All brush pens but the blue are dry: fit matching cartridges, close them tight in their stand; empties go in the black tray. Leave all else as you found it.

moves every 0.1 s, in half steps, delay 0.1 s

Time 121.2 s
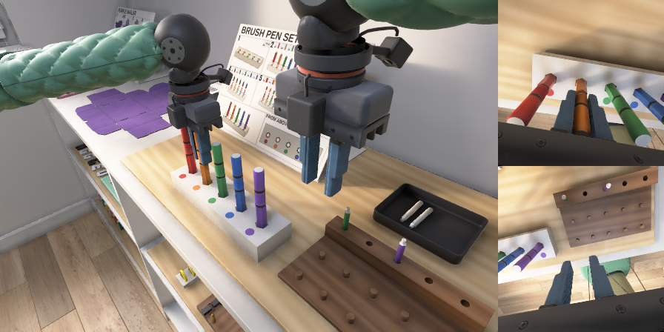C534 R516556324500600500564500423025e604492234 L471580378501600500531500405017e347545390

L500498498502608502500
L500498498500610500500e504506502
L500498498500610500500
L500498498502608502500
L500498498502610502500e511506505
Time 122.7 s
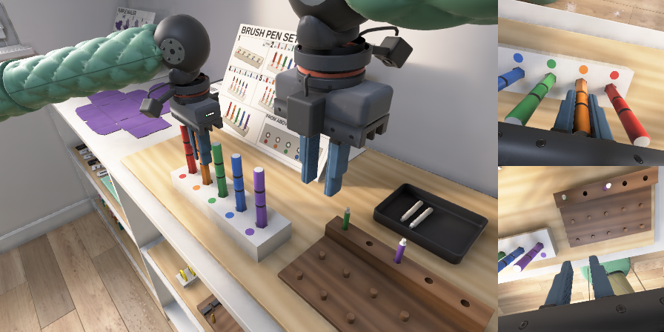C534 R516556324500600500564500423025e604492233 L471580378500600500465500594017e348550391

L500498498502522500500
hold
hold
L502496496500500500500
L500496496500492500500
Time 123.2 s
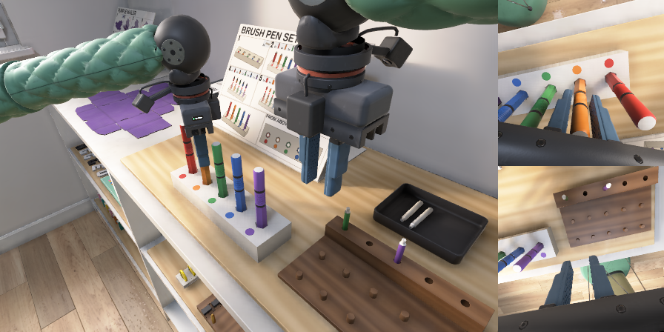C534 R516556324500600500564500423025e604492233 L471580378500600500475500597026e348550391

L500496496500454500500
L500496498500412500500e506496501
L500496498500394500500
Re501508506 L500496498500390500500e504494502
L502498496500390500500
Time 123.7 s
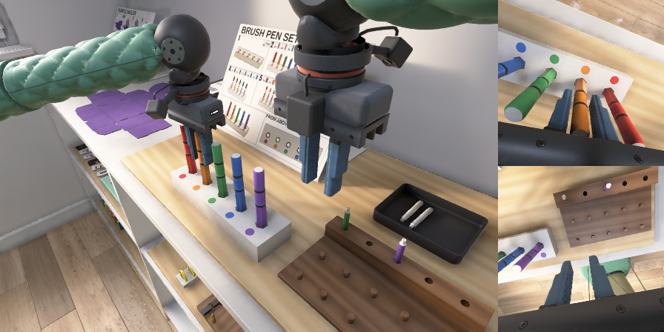C534 R516556324500600500564500423025e604492233 L470580378500600500410500544026e348549391

L502496496500390500500
L500496498500388500500e506496501
L500498498500390500500
L500498496500390500500
L500498496500392500500e506498501
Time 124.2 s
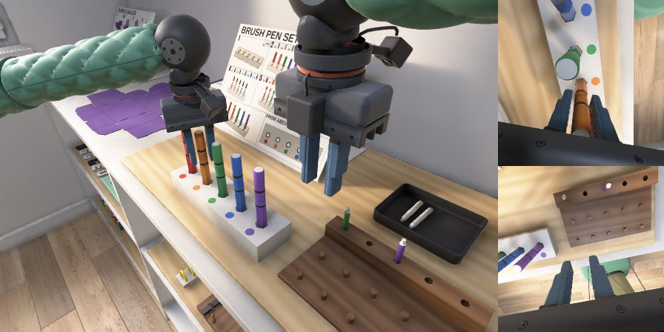C534 R516556324500600500564500423025e604492233 L470580378500600500418500443026e348548390

L502496498500390500500
L502496498500392500500
L500496498500390500500e506496501
L500496498500390500500
L500496496500392500500e506496501
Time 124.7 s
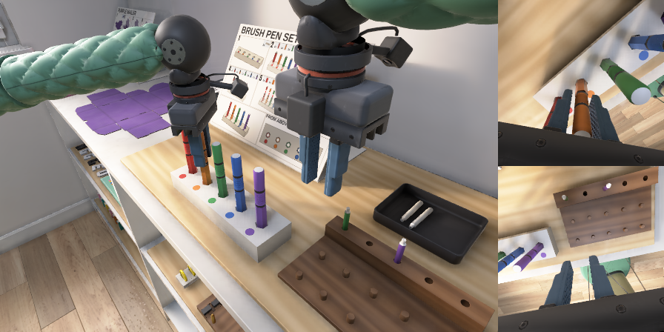C534 R516556324500600500564500423025e604492233 L471580378500600500497500400026e347546390

L500498496500390500500
L500496498500392500500e506496501
L500496498500390500500
L500496496500390500500
L502498496500390500500e502494502
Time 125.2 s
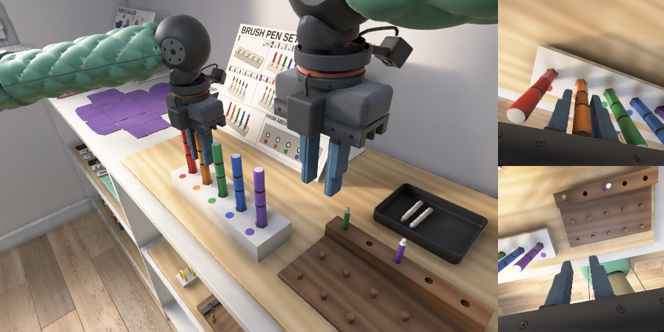C534 R516556324500600500564500423025e604492233 L470580378500600500585500447026e347545390

L502496498500390500500
L500496498500388500500
L500496496500390500500
L500496496500396500500e504496502
L500496498502436500500
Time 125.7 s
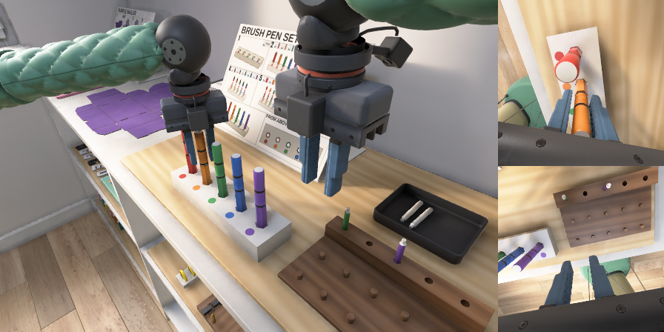C534 R516556324500600500564500423025e604492233 L470580378500600500589500546026e347543390

hold
L500498496500498500500
L502498496500500500487
hold
hold
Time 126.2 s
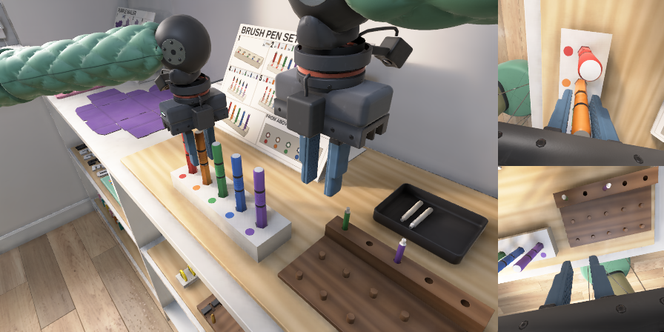C534 R516556324500600500564500423025e604492233 L471580378500600500584500554017e347543390

L500496498
L500496498500508500500
L500496498500546500494
L500498498500588500500
L500498498500606500500e508508503
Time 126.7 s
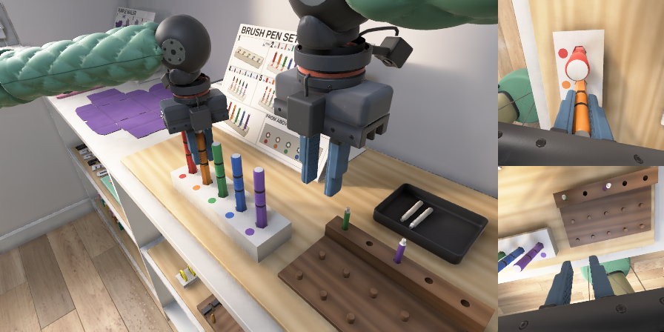C534 R516556324500600500564500423025e604492233 L471580378500600500599500511017e347544390

L500498498500610500500
L500496498500608500500e508506503
L500496498502608502500
L500496498502610502500
L500496496502610500500e506504501
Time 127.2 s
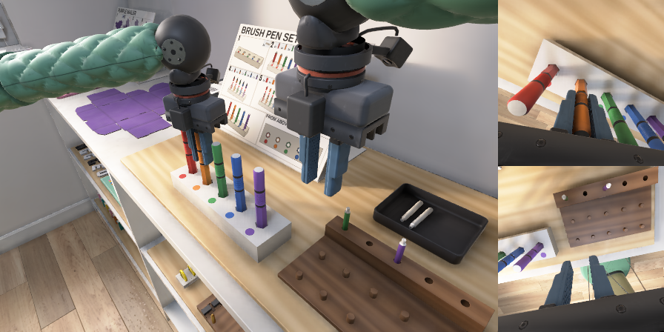C534 R516556324500600500564500423025e604492233 L471580378500600500560500420017e347545390

L500498498500610500500
L500496498500610502500
L500496498502608502500e511506505
L500498498502610500500
L500498498500608500500
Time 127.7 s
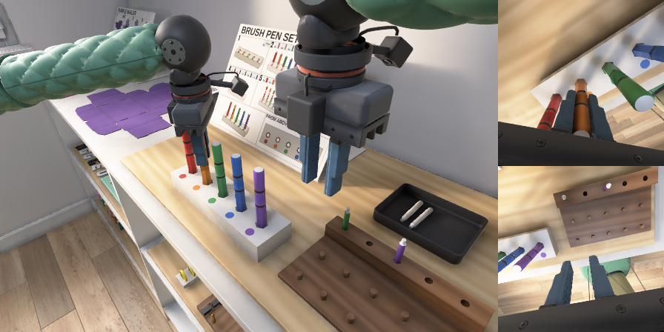C534 R516556324500600500564500423025e604492233 L471580378501600500461500408017e347546390

L500498498502610502500e506506503
L500496498502610502500
L500496498500610500500
L500496498500610500500e506506503
L500498496502608500500
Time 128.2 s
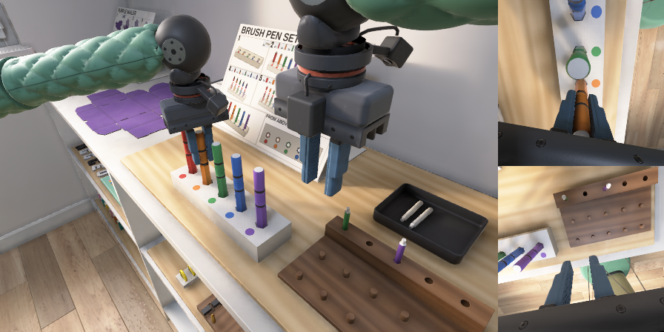C534 R516556324500600500564500423025e604493233 L471580378500600499402500478017e348548390

L500498496502610500500
L500498498502610500500
L500498498500608502500e506504503
L500498498500610502500
L500496498502608500500
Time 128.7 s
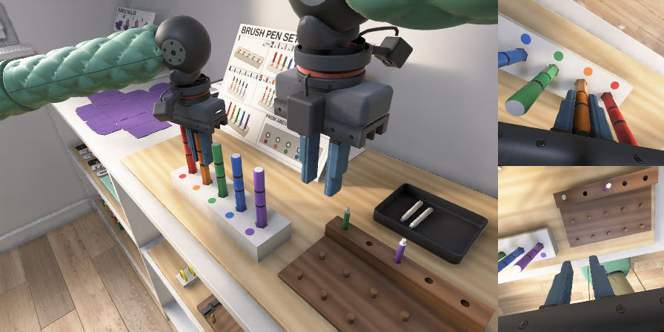C534 R516556324500600500564500423025e604492233 L471580378500600500440500580017e348549391

L500496498502602500515
L500498498500562500509
L500498498500522500500
hold
hold
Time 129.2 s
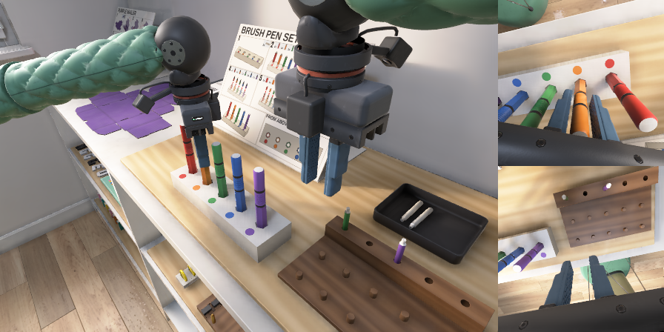C534 R516556324500600500564500423025e604492233 L471580378500600500474500597026e348551391

hold
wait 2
Re501508508 L500496496500454500500e504494502
L500496496500408500500
L500496498500390500500
L502498498500390500500e504494502
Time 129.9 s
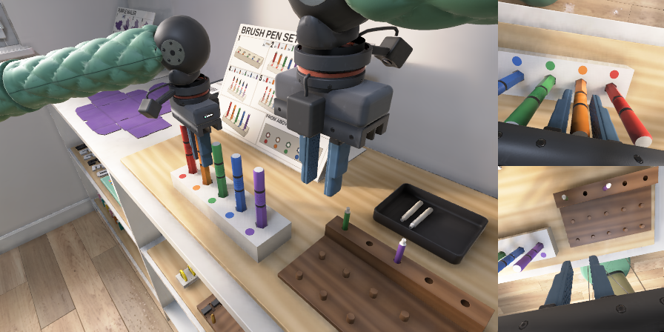C534 R516556324500600500564500423025e604492233 L470580378500600500427500569026e348550391

L502496498500392500500
L500494498500390500500
L500496496500390500500
L500498496500390500500e506496501
L502498498500392500500
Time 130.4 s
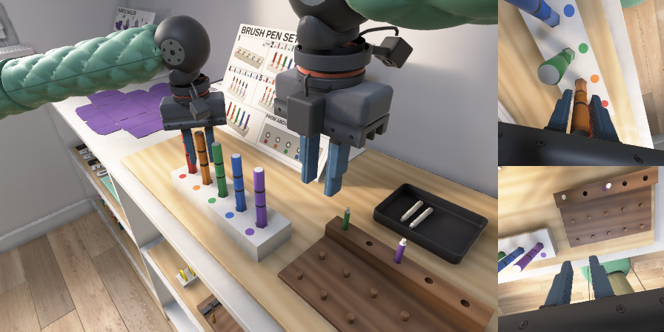C534 R516556324500600500564500423025e604492233 L471580378500600500408500461026e347548390

L500496498500392500500
L500496496500392500500e506496501
L500496498500390500500
L500496498500390500500
L500498496500390500500e506494501
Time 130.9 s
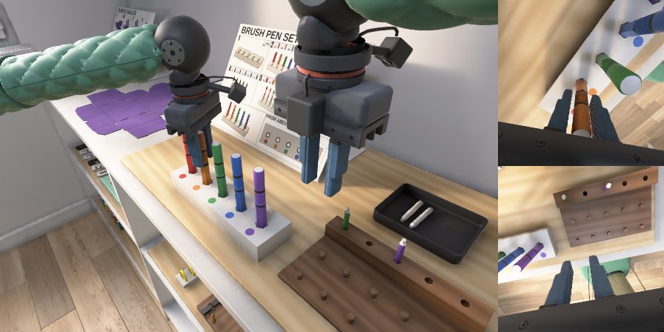C534 R516556324500600500564500423025e604492233 L470580378500600500477500403026e347547390

L502498496500390500500
L502496498500392500500
L500496498500392500500
L500496498500390500500e504496502
L500496496500390500500
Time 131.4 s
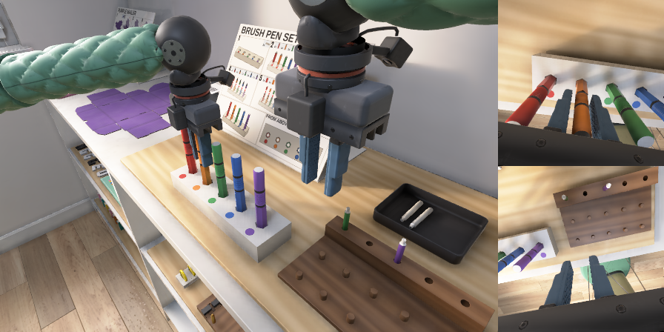C534 R516556324500600500564500423025e604492233 L471580378500600500573500432026e347545390

L500496496500392500500
L500498496500392500500e506494501
L502498498500390498500
L502496498500392498500
L500496498500400500500
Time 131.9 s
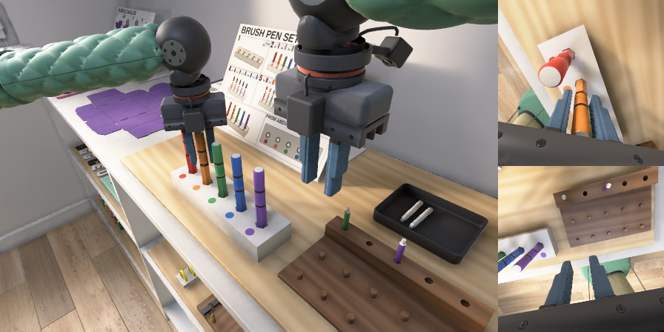C534 R516556324500600500564500423025e604492233 L471580378500600500592500538026e347544390

L500496498500438500500
hold
L500496496
L500496496502500500487
hold
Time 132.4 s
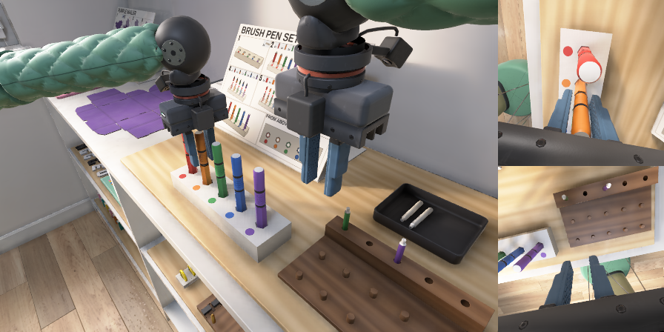C534 R516556324500600500564500423025e604492233 L471580378500600500584499554026e347544390

hold
hold
L500496498500508500500e506496501
L500496498500546500494e504498502
L500496498500586500500
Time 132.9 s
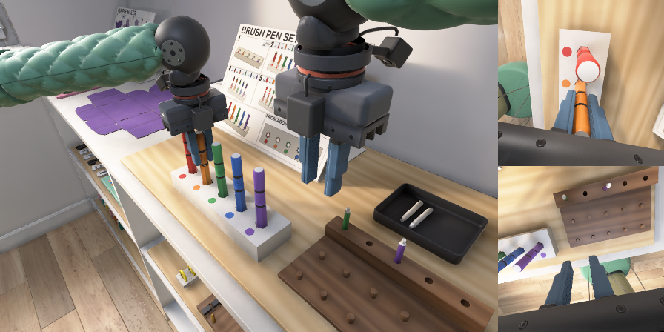C534 R516556324500600500564500423025e604492233 L471580378501600500595499532017e346543390

L500498498500608502500
L500498496500608502500e511510505
L500498496500610500500
L500498498500608500500e508508503
L500498498500610502500
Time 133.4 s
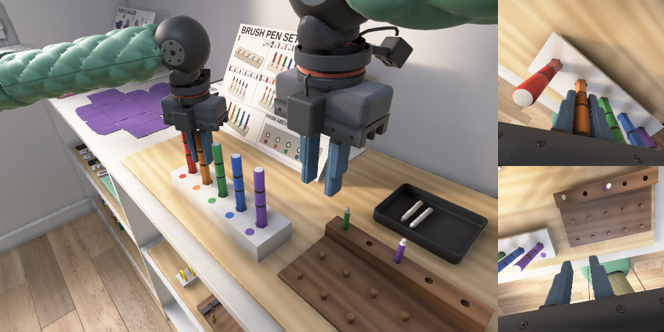C534 R516556324500600500564500423025e604492233 L471580378501600500582499443017e347545390

L500496496502612502500e506502503
L500496496502608502500
L500496498500608502500
L500496498500610502500
L500498498500608500500e508508503
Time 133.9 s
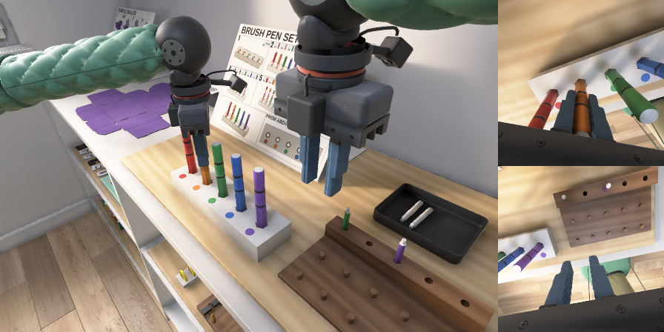C534 R516556324500600500564500423025e604492233 L471580378500600500481500402017e347547390

L500498498502610500500
L500498498502610500500
L500498498502610502500e506502503
L500496498502608502500
L500496498502608500500
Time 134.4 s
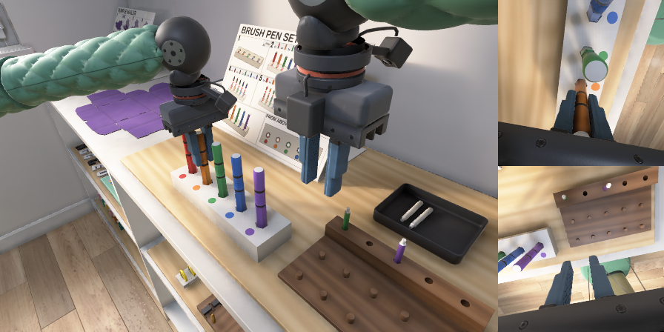C534 R516556324500600500564500423025e604492233 L471580378500600500405500468017e347547390

L500498498500608500500
L500498498502610500500e510510503
L500498498502608500500
L500496498502608500500e504504502
L500496498502608500500
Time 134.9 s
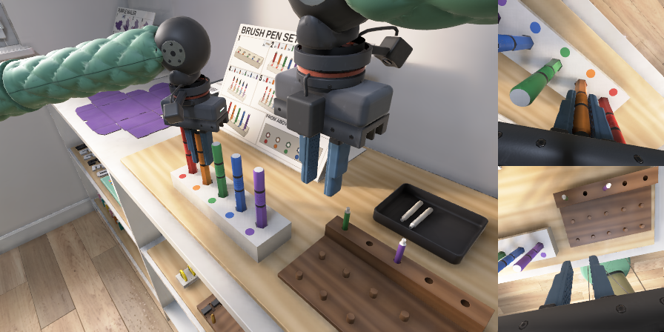C534 R516556324500600500564500423025e604493233 L471581378500600500424500565017e348549391

L500496498502612500500
L500496498500602502514e509508505
L500498498500562502509
L500498498502522500500
hold
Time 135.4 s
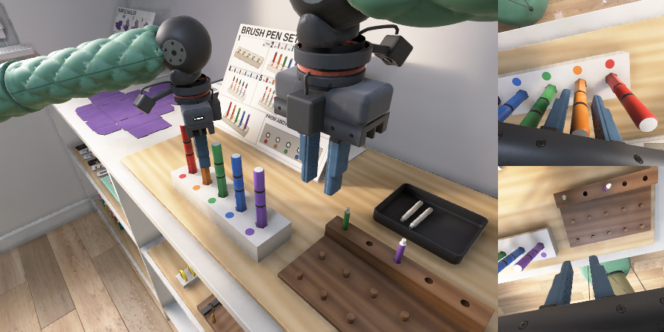C534 R516556324500600500564500423025e604492234 L470581378500600500475500597026e348550391

hold
hold
L502498496500492500500
L502498496500454500500
Re501508506 L500496498500412500500e504496502
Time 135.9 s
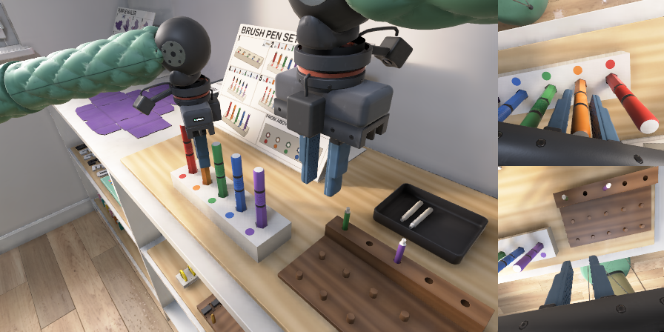C534 R516556324500600500564500423025e604492233 L471581378500600500452500588026e348550391

L500496498500394500500
L500496498500390500500
Re501506506 L500496496500392500500e504496502
L500496496500392500500
L502496498500390500500
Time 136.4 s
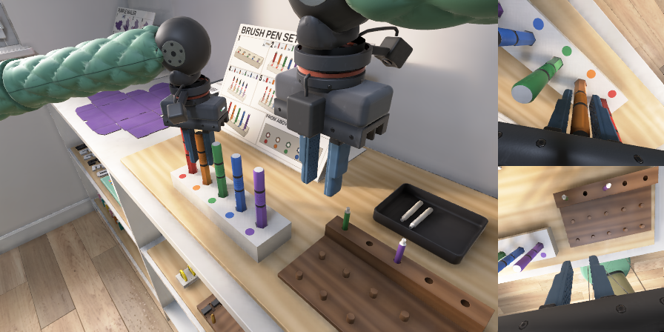C534 R516556324500600500564500423025e604492233 L470580378500600500401500514026e348548391

L502498498500390500500e504494502
L500498498502392500500
L500496498502388500500
L500496496500392500500
L500496496500390500500e504494502
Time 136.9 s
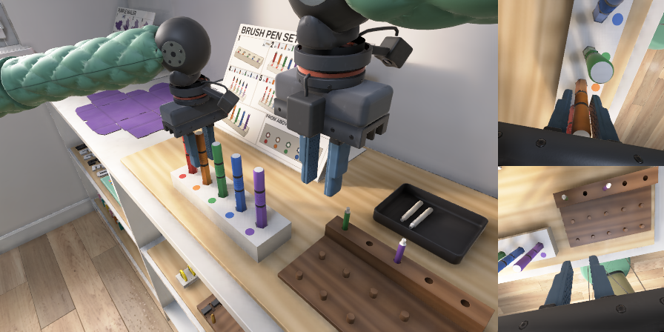C534 R516556324500600500564500423025e604492233 L471581378500600500439500421026e347547390

L500496498500390500500
L500496498500392500500
L502498496500390500500
L502498498500390500500e502494502
L500496498500390500500
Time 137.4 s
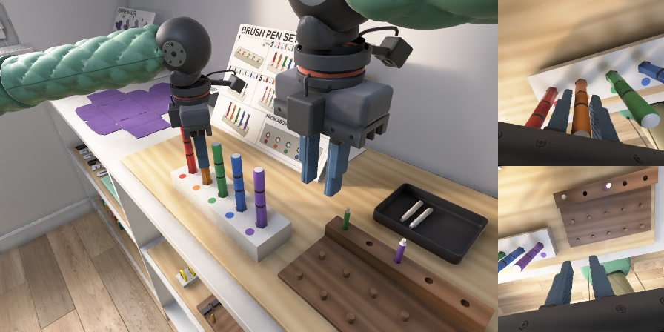C534 R516556324500600500564500423025e604492233 L471581378500600500548500412026e347545390

L500494496500390500500
L500496496500390498500
L500498498500392498500e502494500
L500498498500390500500
L502496496500398500500
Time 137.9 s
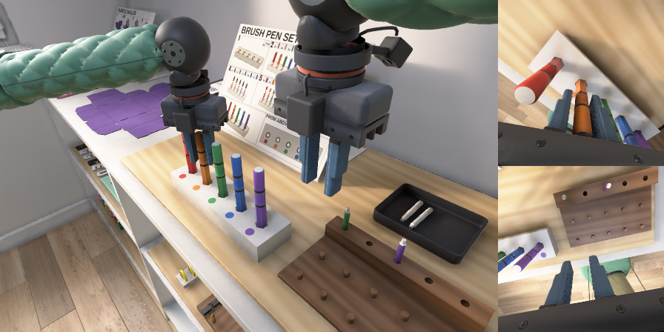C534 R516556324500600500564500423025e604492233 L470581378500600500599500487026e347544390

L502496496500436500500
L500496498
hold
L500496498500500500487
hold
hold
